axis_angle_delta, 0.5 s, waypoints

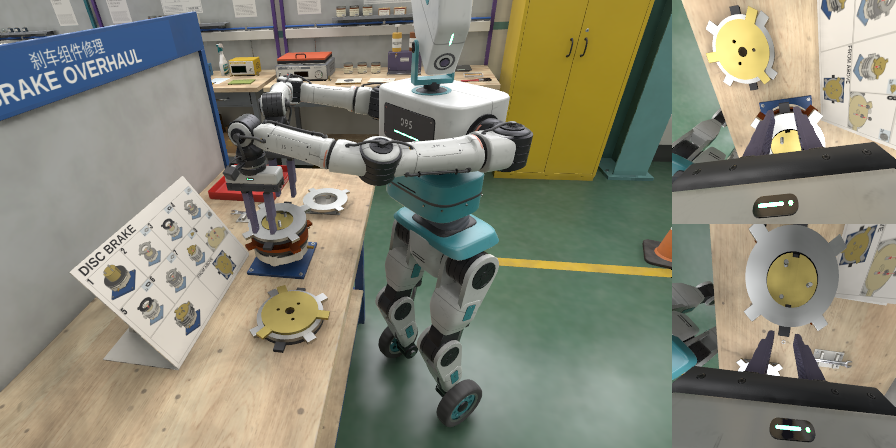R 435 -196 178, 0 0 -100, 76 -65 0, 36. L 561 -50 176, -1 0 -100, 76 -65 -1, 36. Base. Camera 792 773 707, -40 -74 -54, -86 50 -6

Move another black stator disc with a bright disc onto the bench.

right position: 0.2 0.3 -3.1; rotation: -0.64 0.77 0.01 6.6
left position: 0.1 0.0 -5.1; rotation: -0.67 0.74 0.00 6.5
base: 0.0 0.0 0.0
